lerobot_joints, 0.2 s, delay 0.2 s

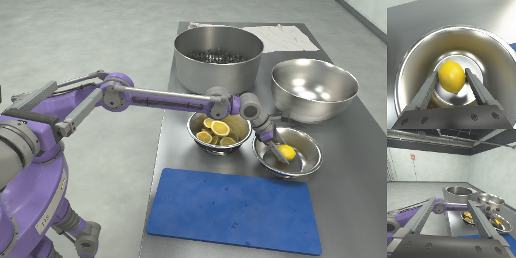R joints 33 -14 88 87 111 87, 332 -123 1355, 20 98 -7, 98 -20 -3, 80. L joints -1 68 92 9 47 165, 869 141 930, 62 -12 -77, -20 -98 -2, 67. Torso joints 331. Camera 559 -545 1639, -1 75 -66, 100 2 1
{"right_j1.pos": 32.5, "right_j2.pos": -14.2, "right_j3.pos": 87.8, "right_j4.pos": 86.7, "right_j5.pos": 110.7, "right_j6.pos": 86.9, "right_grip.pos": 100, "left_j1.pos": -0.6, "left_j2.pos": 67.6, "left_j3.pos": 92.1, "left_j4.pos": 8.8, "left_j5.pos": 47.2, "left_j6.pos": 164.7, "left_grip.pos": 84, "t1.pos": 330.9}

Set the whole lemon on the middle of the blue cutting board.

{"right_j1.pos": 32.5, "right_j2.pos": -14.2, "right_j3.pos": 87.8, "right_j4.pos": 86.7, "right_j5.pos": 110.7, "right_j6.pos": 86.9, "right_grip.pos": 100, "left_j1.pos": -0.6, "left_j2.pos": 67.6, "left_j3.pos": 92.1, "left_j4.pos": 8.8, "left_j5.pos": 47.2, "left_j6.pos": 164.7, "left_grip.pos": 71, "t1.pos": 330.9}
